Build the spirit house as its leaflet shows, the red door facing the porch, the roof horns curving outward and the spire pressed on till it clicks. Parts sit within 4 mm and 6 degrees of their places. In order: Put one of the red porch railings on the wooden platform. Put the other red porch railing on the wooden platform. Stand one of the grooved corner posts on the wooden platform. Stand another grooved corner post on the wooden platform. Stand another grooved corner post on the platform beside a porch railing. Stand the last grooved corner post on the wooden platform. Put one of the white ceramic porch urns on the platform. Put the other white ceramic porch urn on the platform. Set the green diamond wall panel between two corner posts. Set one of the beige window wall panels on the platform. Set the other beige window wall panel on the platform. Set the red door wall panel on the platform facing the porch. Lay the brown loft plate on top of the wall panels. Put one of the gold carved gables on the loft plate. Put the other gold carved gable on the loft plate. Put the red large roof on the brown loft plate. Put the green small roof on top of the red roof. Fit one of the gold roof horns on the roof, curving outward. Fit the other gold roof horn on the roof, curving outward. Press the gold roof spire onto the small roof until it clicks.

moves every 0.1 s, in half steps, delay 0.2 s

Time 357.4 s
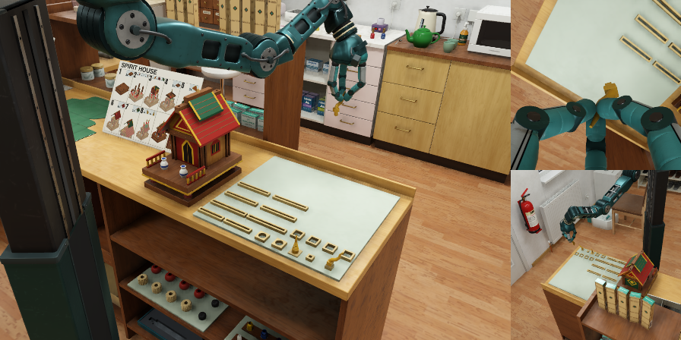C530 R555604539500600499410501544002t500491651i509505652m493504652e495569504

Ri491493494m510492493 B500500582
Rt500508497i491493495m510492493 B500500580
Ri491493495m510492493 B500500576
Rt500508496i491493494m510492493 B500500573
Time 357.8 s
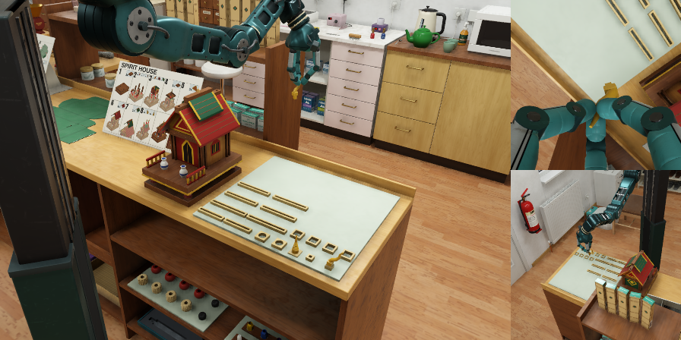C530 R527604569501600499402501520002t500491651i509505652m493504652e477569520

Ri491493494m510492493 B500500568
Ri491493494m510492493 B500500561
R502500498i491493494m510492493 B500500554
Ri491493494m510492493 B500500547
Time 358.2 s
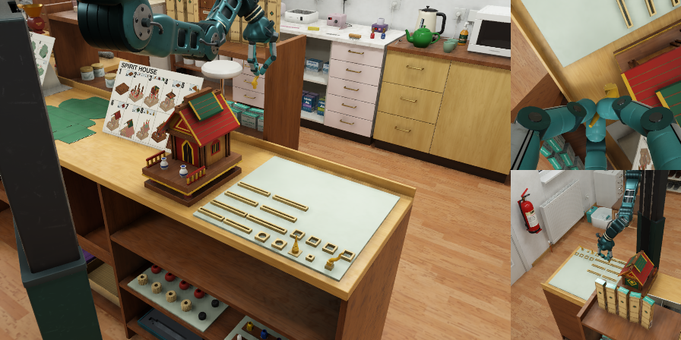C530 R497604588501600499400501499001t500491652i509505652m493504652e460569529

Ri491493494m510491493 B500500538
R502500499i491493494m510491493 B500500530
Ri491493494m510491493 B500500520
R503500499i491493494m510491493 B500500511
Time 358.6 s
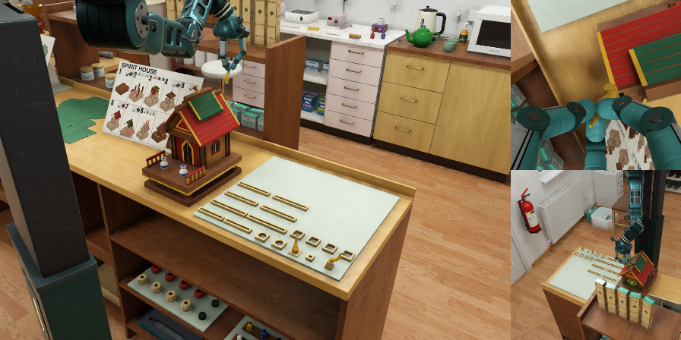C530 R477604597501600500401501485001t500491652i509505652m493504652e449569533

R505500498500502500500i492493494m510491493
Ri492493495m510491493
Ri492493495m509491493
Ri491493495m509491493
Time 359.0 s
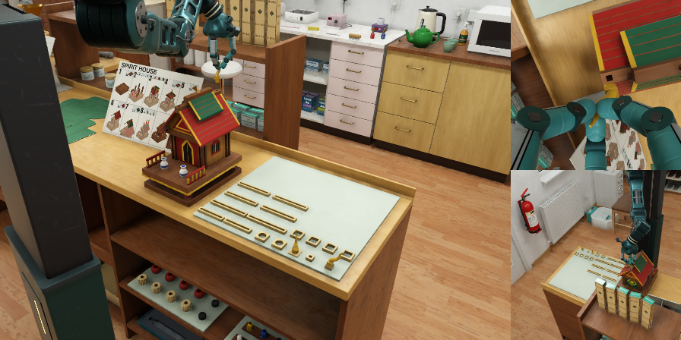C530 R473604598501600499401501483002t500491652i509505652m493504652e447569534

Ri491493495m509491493
Ri491493494m509491493
Ri491493494m509491493
Ri492493494m509491493
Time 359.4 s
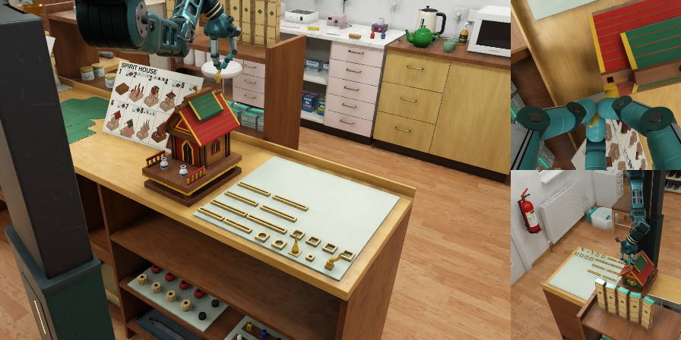C530 R473604598501600500401501484002t500491652i509505652m493504652e447569534

Ri492493495m509491493
Ri492493495m509491493
R500502500497500501500i492493495m509491493
R499506502496500505500i492493495m509491494
R501512504493500508500i492493495m509491494
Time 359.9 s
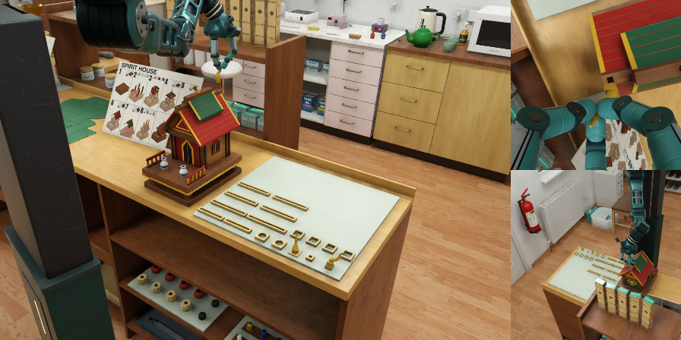C530 R473604598501600499401500484002t500491652i509505652m493504652e447568534

R501520503490500509500i492493495m509491494
R502522501494502506500i492493495m510491493
R502518501i492493495m510491493
R500512500i492493495m509491493
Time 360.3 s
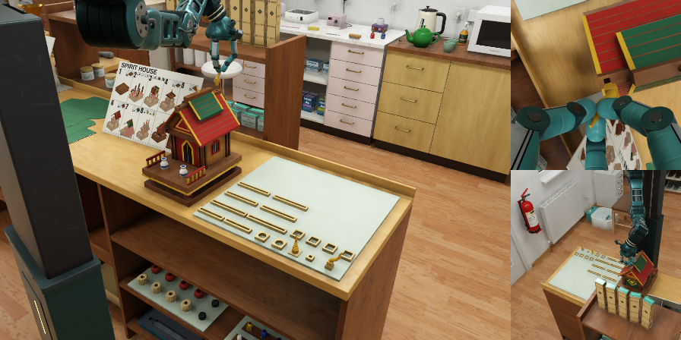C530 R473608598495600493401494484002t500491652i509505652m493504652e449562535

Ri492493495m509491493
Ri492493495m509491493
Ri492493495m509491493
Ri492493495m509491493
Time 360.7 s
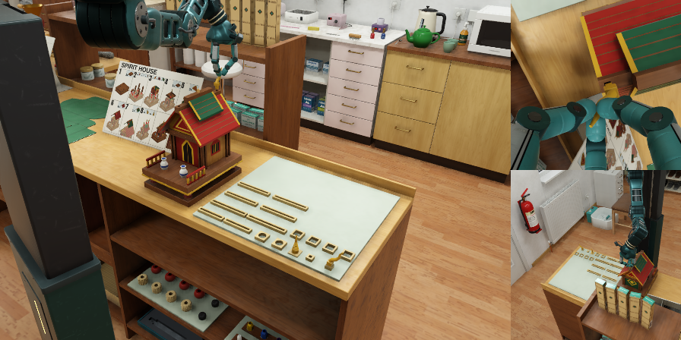C530 R473610598495600493401494484002t500491652i509505652m493504652e449563535

R500500500499498502500t500508496i492493495m509491493
R499500502501498503500i492493495m509491494
R501500503501498503500i492493495m509491494
R502502501i492493495m509491494
Ri492493495m509491493
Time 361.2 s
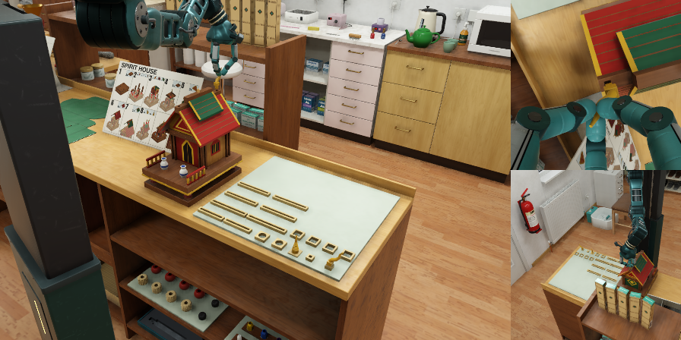C530 R473610599494600494402493483002t500491652i509505652m493504652e449563535

R500502500i492493495m509491493
R498504499i492493495m509491493
R498506499i492493495m509491493
R500508500i492493495m509491493
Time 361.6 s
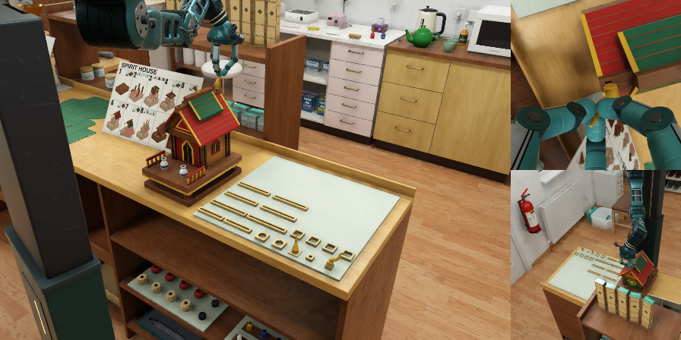C530 R473610599493600494402492483002t500491652i509505652m493504652e449563535

R500508500i492493495m509491494
R501506498i492493495m509491494
R500504500i492493495m509491494
Ri492493495m509491493
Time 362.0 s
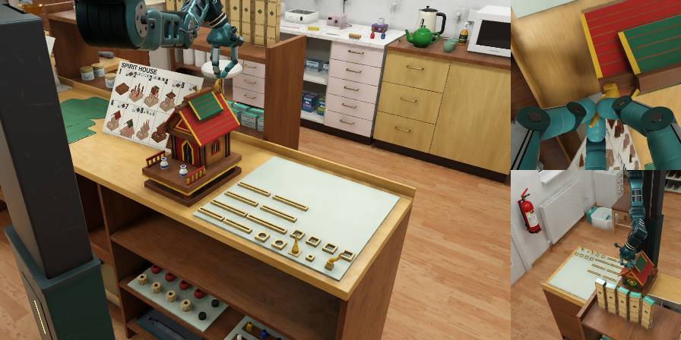C530 R473612599493600494402492483002t500491652i509505652m493504652e449564535

Ri492493495m509491493
Ri492493495m509491493
R501502498i492493495m509491493
R501506498t500509495i492493495m509491493
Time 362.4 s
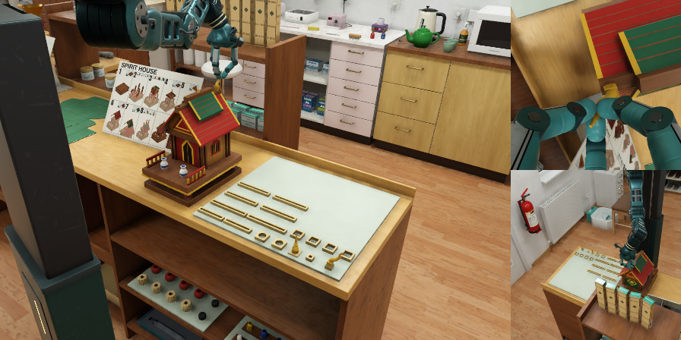C530 R473612599493600494402492483002t500491652i509505652m493504652e449564535

R501510498i492493495m509491493
R500508500502502501500i492493495m509491493
R500506500i492493495m509491494
Ri492493495m509491494
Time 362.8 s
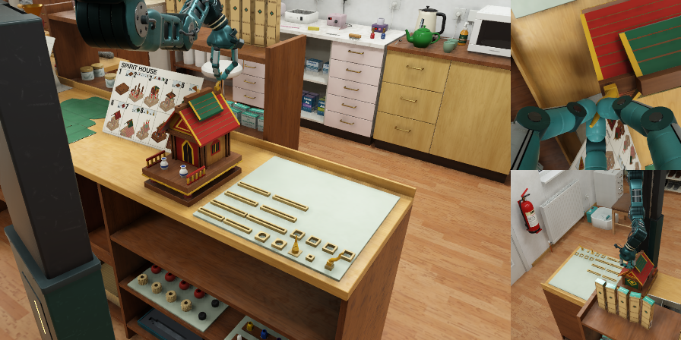C530 R473614599493600494402492483001t500491652i509505652m493504652e449565535

Ri492493495m509491493
Ri492493495m509491493
Ri492493495m509491493
Rt500505497i495496497m506494496
Rt500501500i499499500m501499500
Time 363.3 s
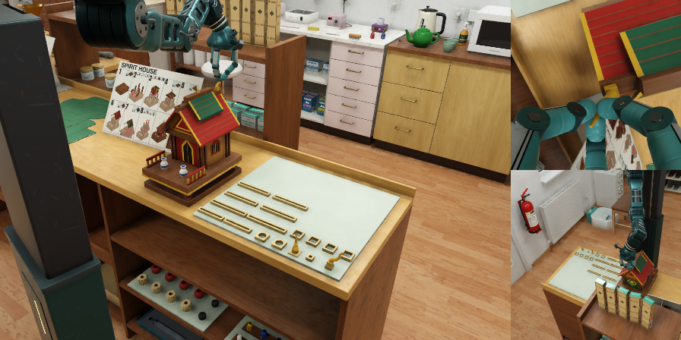C530 R473614599493600495402492484002t500491652i509505652m493504652e449566534

Rt500499500i501500500m499500500
Rt500499500i501501500m499501500
Rt500498499i502501499m498501499
Rt500498500i503501500
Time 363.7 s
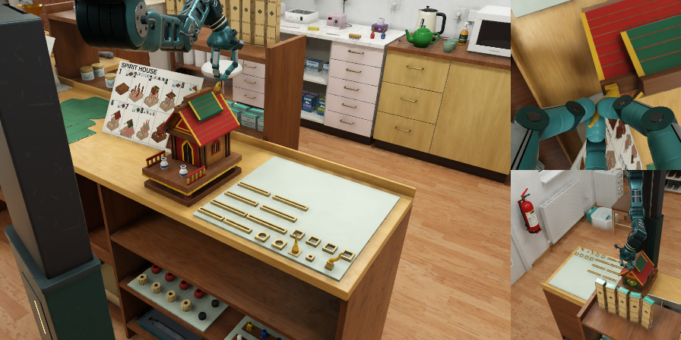C530 R473614599493600495402492484005t500489652i510506652m491505653e449566534

Rt500492500i507504500m492504500
Rt500491501i507504501m491505501
hold
hold
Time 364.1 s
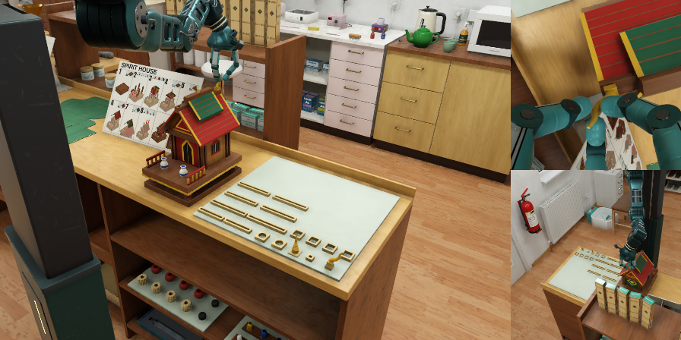C530 R473614599493600495402492484018t500482652i515509652m485509652e449566534

hold
Rt500499500
R500494500
R500484500
R505470498
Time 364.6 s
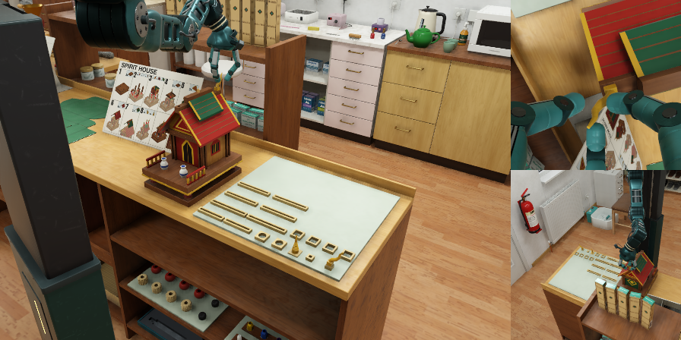C530 R473614599493600495402492484025t500479653i518510653m481511653e449566534

R515454495501504498500
R534456487500510500500
R566488475500520500500
R590522462500526500500
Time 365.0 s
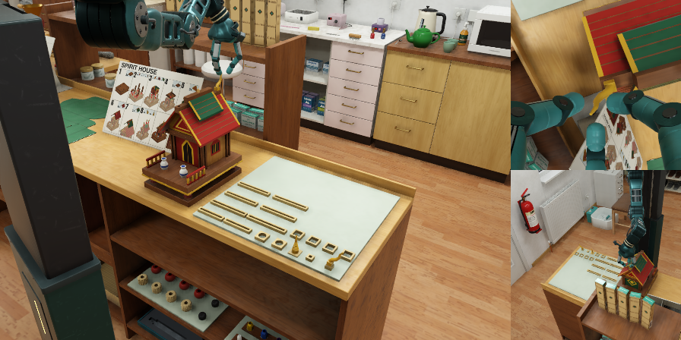C530 R476606597493600495401493487026t500479653i518510653m481511653e451563535

R597538454499528502500
R593540453499530502500
R590540450500530500500
R585542446498528499500
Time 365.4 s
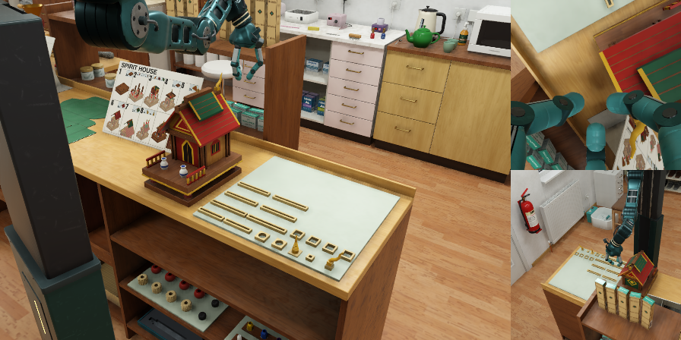C530 R496612588491600497401492508026t500479653i518510653m481511653e463567531

R582540442498528499500
R580540437500528500500
R579538435501528498500
R576538432501528498500
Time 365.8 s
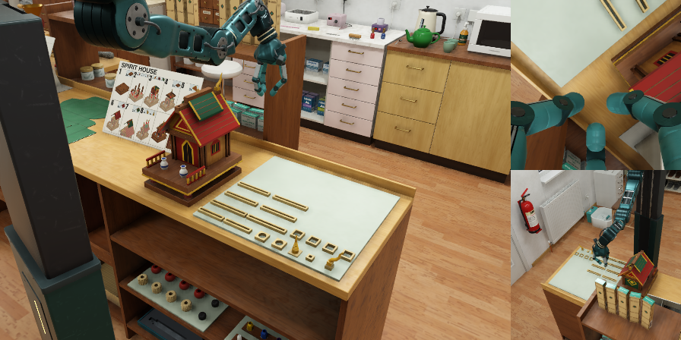C530 R514621576491600498405492529026t500479653i518510653m481511653e473573524

R573538428500530500500
R569540425500530500500
R566540422498528499500
R563538419498528499500
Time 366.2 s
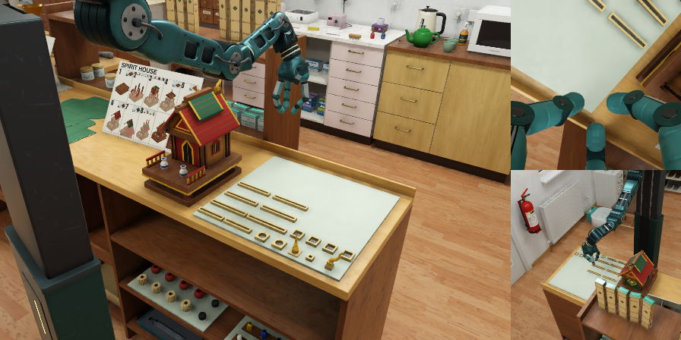C530 R530629560491600501413492549026t500479653i518510653m481511653e482579516

R558538415499530497500
R555538413501530498500
R551540410498530499500
R548538409498528499500
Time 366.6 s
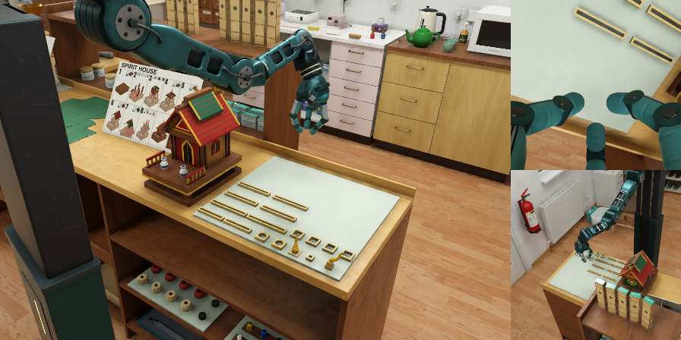C530 R543638542492600502426493567026t500479653i518510653m481511653e488585506

R542538407499528497500
R538538405499530497500
R533536403498530499500
R529536402498530499500
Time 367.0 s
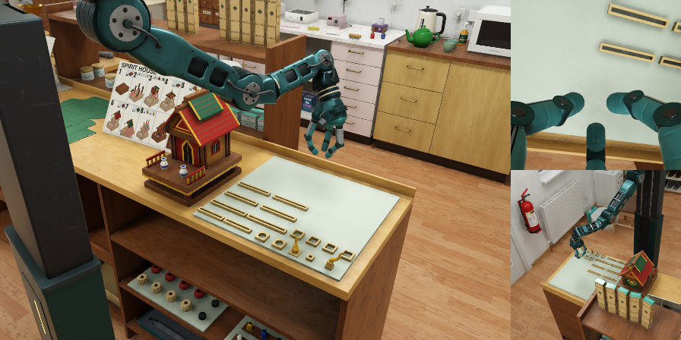C530 R552646522493600503443494582026t500479653i518510653m481511653e493590495

R525538401498530499500
R520538399499530497500
R514538397498530499500
R509536397496530499500
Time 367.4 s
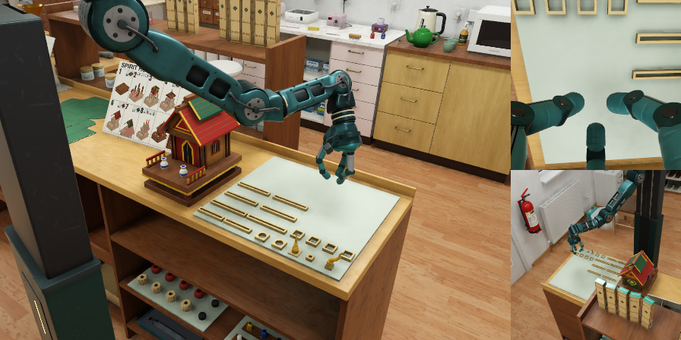C530 R558654500495600504462494593026t500479653i518510653m481511653e496595484

R505534398496530499500
R498536399498530499500
R494536398498530499500
R490534403496530499500
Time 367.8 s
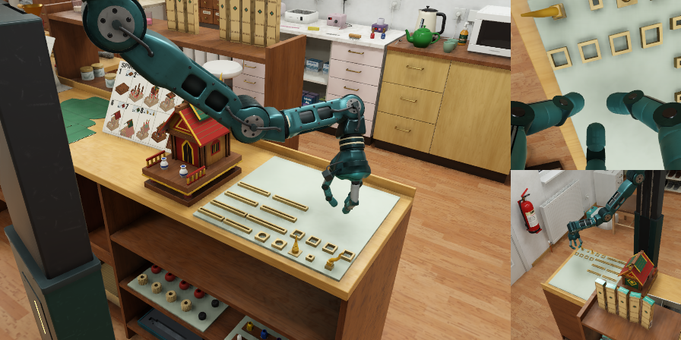C530 R559662478496600503484496599026t500479653i518510653m481511653e496600473

R487528417496526499500
R487522436498520499500
R489516454498514499500
R493510472498508499500
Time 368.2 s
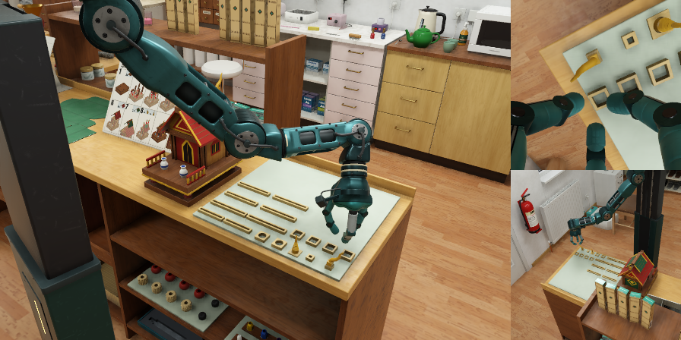C530 R556668460497600503504497600026t500479653i518510653m481511653e494604464

R498504489498504499500
R499502497
hold
hold
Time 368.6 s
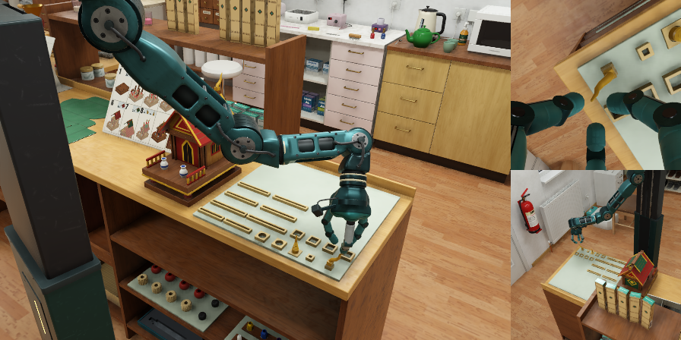C530 R555670456498600502508498600026t500479653i518510653m481511653e493605462

R497514501i501501500
R496530501502500501500
R496538501
R497540501
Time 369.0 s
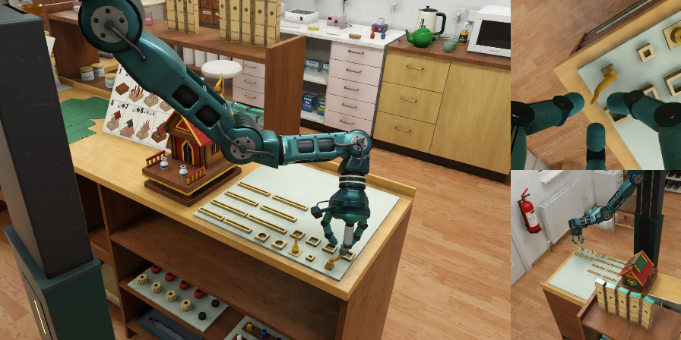C530 R555673456497600502508498600026t500479653i518511653m481511653e493605462

R499532502
R499520502
R500508500
hold
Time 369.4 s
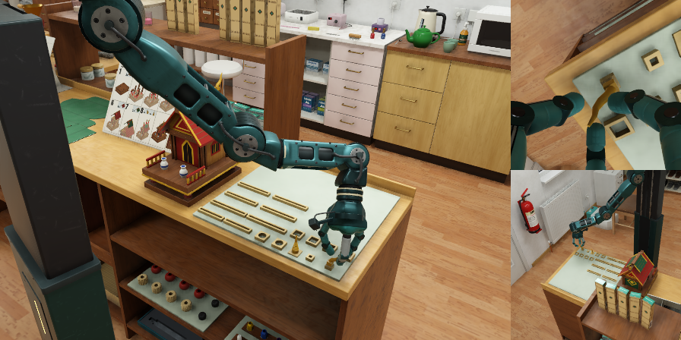C530 R555680456497600503508497600026t500479653i519511653m481511653e495603462

hold
Rt500505500i495497500m505497500
hold
Rt500505500i495497500m505497500
Rt500505500i495497500m506497500
